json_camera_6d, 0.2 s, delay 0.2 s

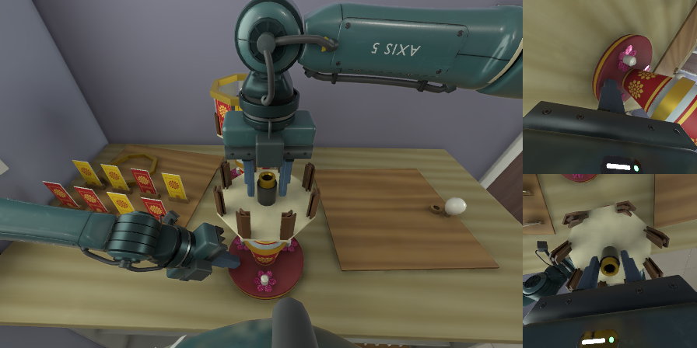R 9 21 352, 0 75 66, 100 -1 1, 39. L -60 185 468, 61 44 66, 73 -64 -25, 0. Base. Head 6 41. Camera 483, 0 -75 -66
{"right": {"position": [0.009, 0.021, 0.352], "rotation": [-0.016, -0.664, 0.748, 1.000, -0.010, 0.012], "gripper": 0.039}, "left": {"position": [-0.060, 0.185, 0.468], "rotation": [-0.310, -0.633, 0.709, 0.725, -0.640, -0.254], "gripper": 0.000}, "base": [0.000, 0.000, 0.000], "head": [0.110, 0.721]}

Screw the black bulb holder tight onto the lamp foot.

{"right": {"position": [0.009, 0.021, 0.353], "rotation": [-0.411, -0.605, 0.682, 0.912, -0.276, 0.304], "gripper": 0.026}, "left": {"position": [-0.060, 0.189, 0.471], "rotation": [-0.312, -0.631, 0.711, 0.729, -0.638, -0.246], "gripper": 0.000}, "base": [0.000, 0.000, 0.000], "head": [0.109, 0.722]}
